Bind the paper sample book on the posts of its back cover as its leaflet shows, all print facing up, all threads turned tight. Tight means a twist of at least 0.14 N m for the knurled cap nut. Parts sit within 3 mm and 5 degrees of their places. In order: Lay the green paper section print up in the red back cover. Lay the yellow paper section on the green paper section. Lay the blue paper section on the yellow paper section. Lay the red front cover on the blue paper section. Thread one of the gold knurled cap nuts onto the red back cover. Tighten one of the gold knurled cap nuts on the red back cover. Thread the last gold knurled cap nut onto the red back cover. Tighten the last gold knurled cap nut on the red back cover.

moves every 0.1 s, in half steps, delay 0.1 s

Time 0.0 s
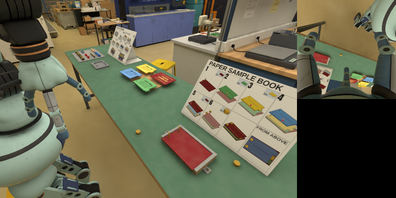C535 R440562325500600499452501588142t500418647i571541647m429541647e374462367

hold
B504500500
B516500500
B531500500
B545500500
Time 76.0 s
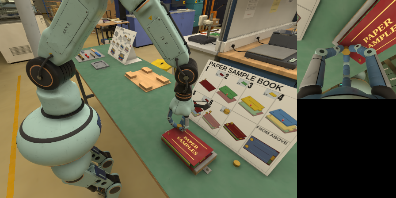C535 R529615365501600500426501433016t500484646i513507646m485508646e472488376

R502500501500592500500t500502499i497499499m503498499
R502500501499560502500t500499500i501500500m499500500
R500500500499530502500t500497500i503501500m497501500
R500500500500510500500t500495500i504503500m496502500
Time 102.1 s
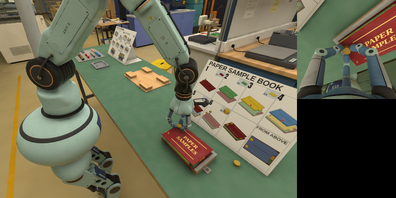C535 R529615365501600500450500414020t500483647i516509646m484510646e473488377

Rt500504498i496497498m504497498
Rt500513493i484491491m515490491
R500500500500512500500t500522487i475485482m525485482
R500502500500524500500t500524485i472484479m528483479
R500500500500530500500
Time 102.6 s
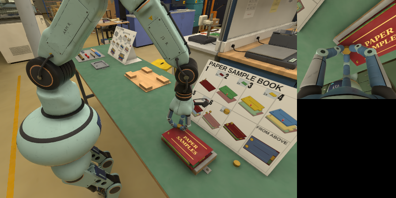C535 R529615365501600500448500414016t500485647i514508646m486509646e473488376

R500500500500536500500t500523486i471487479m525482480
R499500497500536500500m524481481
R498500499500536500500t500520489i473491483m520481484
R500500500500530500500t500516492i478496489m515482488
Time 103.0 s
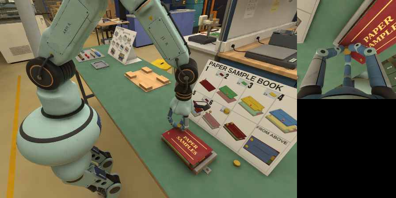C535 R529616365501600500430501429015t500486646i515505645m489512645e473488376

R500500500500524500500t500518490i475495486m516479486
R500500500500518500500t500520489i471495484m519477483
R500500500500514500500t500522487i469494481m523477480
R500500500500510500500i468495481m523477480
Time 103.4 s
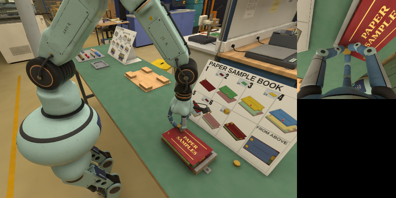C535 R529616365501600500416501446015t500486646i516503645m488511645e473488376

R498500499500506500500m522476480
Ri467496480
hold
Rt501521487i467497480m522475479
hold
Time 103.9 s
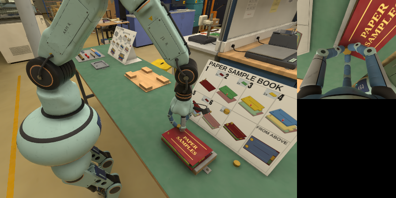C535 R529616365501600500414501450015t500486646i516504645m488510645e473488376

Rt501516491i473495485m520482485
Rt500506497i491498496m506493496
Rt500499500i501500500m499501500
Rt500497500i502502500m497502500
Rt500496500i503503500m496502500
R500500500t500493500i504506501m493501501
Ri503508501m495500501
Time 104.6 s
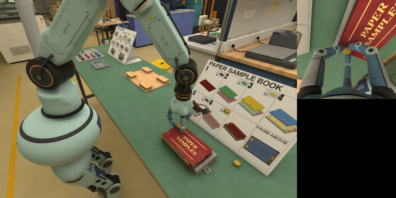C535 R529616365501600500413501450023t500482646i519505645m485513646e473488376

Ri501505501m496499501
hold
Ri499501500
hold
hold
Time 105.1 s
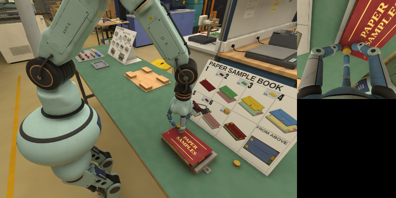C535 R529616365501600500413501450031t500477646i521512646m480512647e473488376

hold
R503484499t500493500i505503500m494503500
R506468497500496500500
R516464488500472500500i505503500
R528474479500446500500
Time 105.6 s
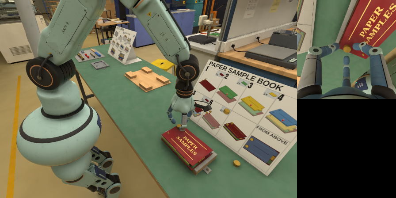C535 R530611365501600500415501447041t500471646i524514646m476514647e471486376

R531488476500424500500
R530498478500410500500
R530502478501406498500
R528504479501406498500
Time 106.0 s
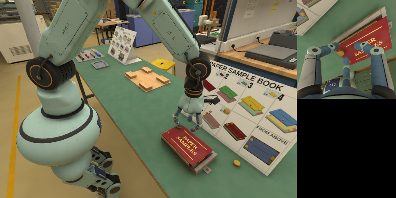C535 R537609360500600501459501409044t500470646i526515646m474515647e473488374

R529504480499404497500
R529506480498404499500
R530506478500406500500
R529506477500404500500
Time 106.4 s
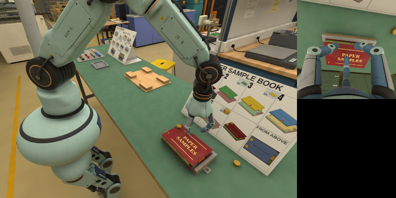C535 R543610355500600501529501404044t500470646i526515646m474515647e477493372

R531506476501404498500
R533506477501404498500
R533508477501404498500
R532506474501404498500
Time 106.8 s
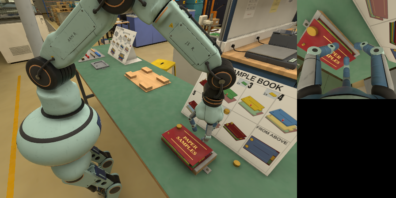C535 R550611350499600501585501447044t500470646i526515646m474515647e481498368

R532506474498404499500
R533506477498406499500
R532506479501406498500
R531506476501406498500
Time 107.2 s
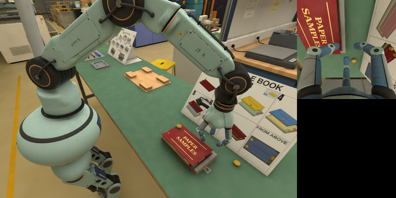C535 R557612345499600500599501516044t500470646i526515646m474515647e486505366

R531508476501404498500
R528508479501406498500
R527506480499404497500
R527504480499402497500
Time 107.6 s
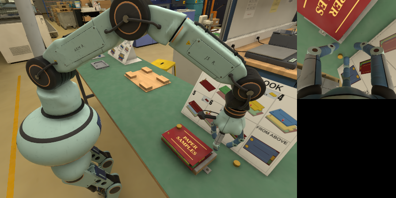C535 R563614340499600501571501570044t500470646i526515646m474515647e489512362

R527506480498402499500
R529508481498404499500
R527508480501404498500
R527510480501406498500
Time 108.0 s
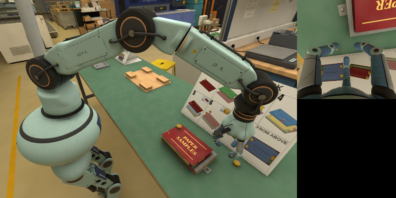C535 R569615335499600499497501600044t500470646i526515646m474515647e492520360

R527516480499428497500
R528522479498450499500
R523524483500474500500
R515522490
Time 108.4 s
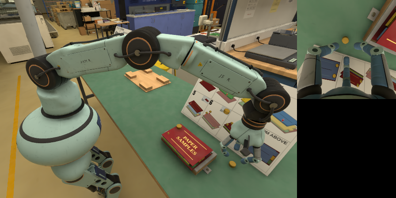C535 R575619331499600499451501587044t500470646i526515646m474515647e496531357

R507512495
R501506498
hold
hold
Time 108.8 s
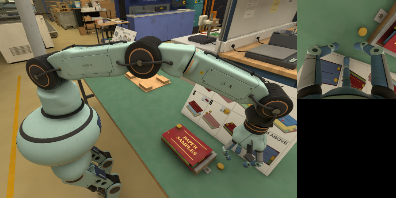C535 R576621330499600499450500587044t500470646i526515646m474515647e497537356

R485502494
R467506489
R447510484
R439514482
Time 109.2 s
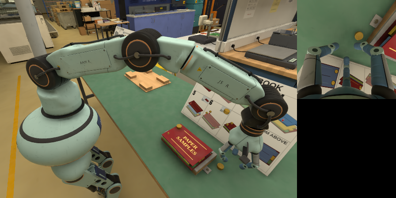C535 R572622328500600499451501587044t500470646i526515646m474515647e495532356

R449518485
R466522491
R484522496
R494516499
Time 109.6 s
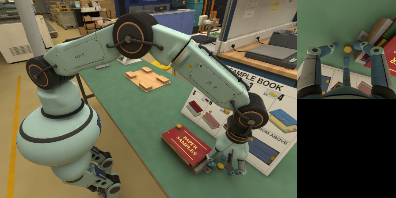C535 R562626326500600499450500587044t500470646i526515646m474515647e492522355

R500510500
hold
Ri500502501
hold
Ri500503501
R499502502
R500502504
hold
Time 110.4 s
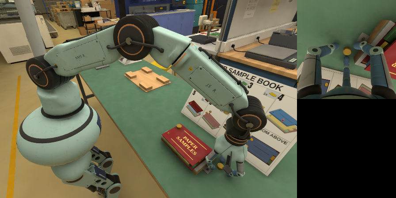C535 R562628326499600499450500587044t500470646i526514647m474515647e492523354

Ri499504500
hold
Ri499505500
Rt500504500i494501500m504498500
Ri495500500
Rt500504500i495499500m504498500
Rt500504500i495498500m504498500
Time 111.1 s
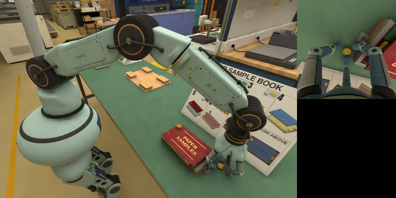C535 R562628326499600499450500587037t500473646i523512647m477513647e492523354

Rt500504500i495498500m504498500
Rt500504500i495498500m504498500
Rt500504500i495498500m504498500
Rt500504500i495498500m504498500
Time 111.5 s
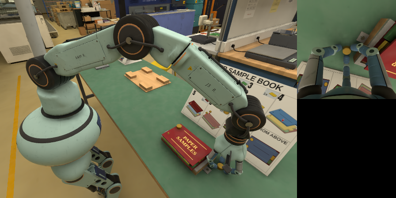C535 R562628326499600499450500587027t500478646i518510647m481511646e492523355

Rt500504500i495498500m504498500
Rt500504500i495497500m504498500
Rt500504500i495497500m504497500
Rt500501500i497498499m503498499
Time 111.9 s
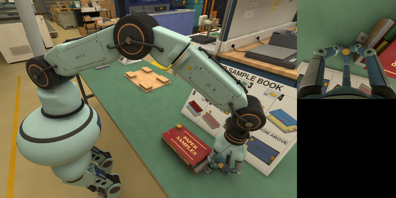C535 R562628326499600499450500587019t500482647i514508647m484509647e492523355

Rt500505497i492495495m508496495
Rt500509495i487492492m513493493
R503500499t500510495i487492492m513493493
R500488500
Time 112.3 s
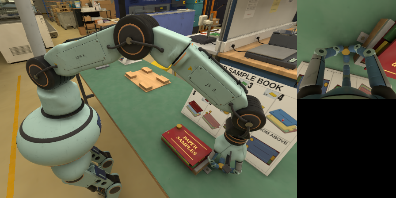C535 R562628326499600499450500587017t500483646i513507646m485508646e492523355

R500476500
R500468500
R500470500i488493493
R500482500
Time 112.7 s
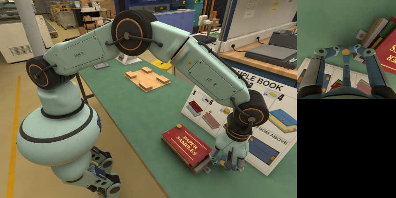C535 R562623326500600499450501587016t500483646i512507646m485508646e491520355

hold
hold
hold
R498484499
R494464503500498500500
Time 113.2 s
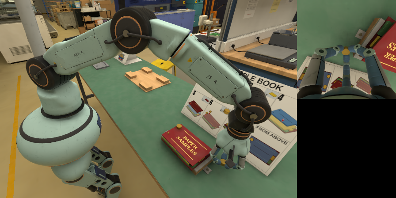C535 R562621326499600499450500587016t500483646i512507646m485508646e491519355

R471450519500492500500
R446448536500484500500
R425456550500476500500
R414472557500470500500
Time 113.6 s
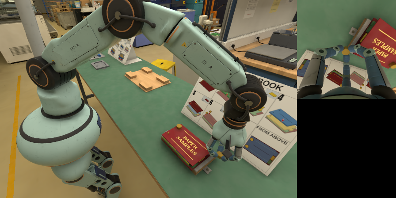C535 R556612330500600499445501584016t500483646i512507646m485508646e485508358

R410482560500468500500
R411484558499470502500
R411484558501468503500
R410484560501468503500
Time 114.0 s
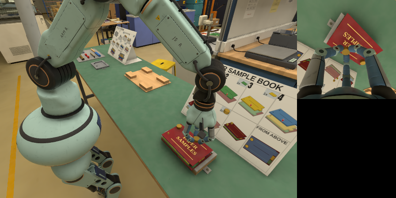C535 R537608343501600498428502569016t500483646i512507646m485508646e474490366

R421490552502472501500
R433496543502476501500
R455506528
R478512515499496502500
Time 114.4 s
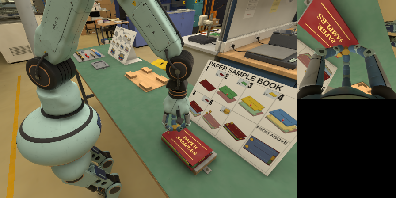C535 R520605354501600499415501552016t500483646i512507646m485508646e462480373

R492510507
hold
hold
hold
